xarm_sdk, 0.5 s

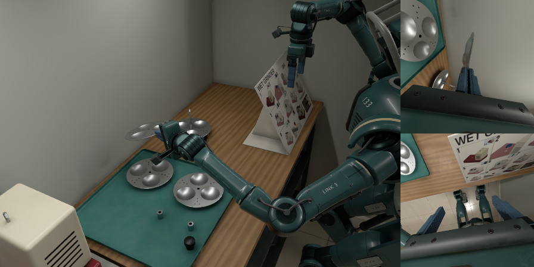R 352 -16 326, 0 0 -100, 0 -100 0, 110. L 695 318 205, 85 -44 -28, 27 -10 96, 3. Base. Camera 113 1049 809, 42 -72 -55, -88 -48 -5
right.set_servo_cartesian([352.1, -16.4, 326.2, -180.0, 0.0, 0.0])
right.set_gripper_position(850)
left.set_servo_cartesian([694.9, 317.8, 205.2, 106.3, 1.9, 63.5])
left.set_gripper_position(20)
base.move(0.0, 0.0, 0.0)

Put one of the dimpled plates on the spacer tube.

right.set_servo_cartesian([352.0, -16.4, 326.2, -179.9, 0.0, 0.0])
left.set_servo_cartesian([699.1, 191.8, 204.4, 101.0, 1.4, 52.2])
left.set_gripper_position(2)
base.move(-0.2, 0.0, 0.0)
